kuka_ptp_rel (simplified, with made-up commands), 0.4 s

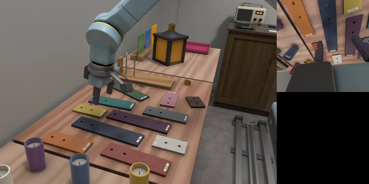R joints -13 50 -2 87 -12 39 7, 666 117 122, 16 -1 -99, -7 -100 0, 67. Torso joints 541. Base. Camera 359 673 459, 28 -85 -44, -94 -34 5

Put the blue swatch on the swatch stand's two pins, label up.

PTP_REL {A1 -0.21, A2 7.42, A3 -0.07, A4 -1.17, A5 1.83, A6 -7.30, A7 2.57}
